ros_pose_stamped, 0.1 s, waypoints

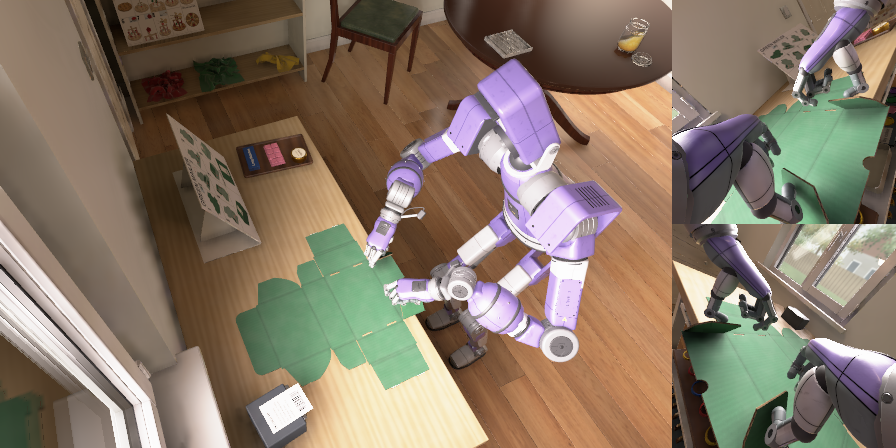R 451 -76 52, 19 14 -97, 81 54 24, 28, tips 18 17 106, 16 77 107, 6 44 74, -10 40 66. L 455 69 52, 20 -14 -97, -80 54 -24, 28, tips 18 -17 107, 16 -76 108, 6 -43 75, -10 -40 66. Base. Camera 962 622 1377, -27 -53 -80, -90 42 3
right_pose: {position: {x: 0.4512, y: -0.0762, z: 0.0519}, orientation: {x: 0.468, y: 0.875, z: 0.108, w: 0.053}}
right_gripper: {position: 0.0280}
right_thumb: {thumb_x: 0.0179, thumb_y: 0.0171, thumb_z: 0.1065}
right_index: {index_x: 0.0165, index_y: 0.0766, index_z: 0.1072}
right_middle: {middle_x: 0.0061, middle_y: 0.0437, middle_z: 0.0740}
right_ring: {ring_x: -0.0102, ring_y: 0.0403, ring_z: 0.0660}
left_pose: {position: {x: 0.4553, y: 0.0693, z: 0.0520}, orientation: {x: -0.466, y: 0.877, z: -0.107, w: 0.056}}
left_gripper: {position: 0.0277}
left_thumb: {thumb_x: 0.0176, thumb_y: -0.0171, thumb_z: 0.1065}
left_index: {index_x: 0.0161, index_y: -0.0762, index_z: 0.1077}
left_middle: {middle_x: 0.0061, middle_y: -0.0434, middle_z: 0.0746}
left_ring: {ring_x: -0.0101, ring_y: -0.0402, ring_z: 0.0663}
base: {forward: 0.0000, left: 0.0000, turn_left: 0.000}

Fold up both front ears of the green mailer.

right_pose: {position: {x: 0.4521, y: -0.0574, z: 0.0233}, orientation: {x: 0.496, y: 0.860, z: 0.105, w: 0.058}}
right_gripper: {position: 0.0281}
right_thumb: {thumb_x: 0.0170, thumb_y: 0.0157, thumb_z: 0.1065}
right_index: {index_x: 0.0163, index_y: 0.0767, index_z: 0.1073}
right_middle: {middle_x: 0.0061, middle_y: 0.0430, middle_z: 0.0745}
right_ring: {ring_x: -0.0103, ring_y: 0.0396, ring_z: 0.0663}
left_pose: {position: {x: 0.4543, y: 0.0509, z: 0.0232}, orientation: {x: -0.495, y: 0.860, z: -0.106, w: 0.061}}
left_gripper: {position: 0.0279}
left_thumb: {thumb_x: 0.0171, thumb_y: -0.0157, thumb_z: 0.1065}
left_index: {index_x: 0.0161, index_y: -0.0764, index_z: 0.1078}
left_middle: {middle_x: 0.0061, middle_y: -0.0435, middle_z: 0.0747}
base: {forward: -0.0004, left: 0.0002, turn_left: 0.000}
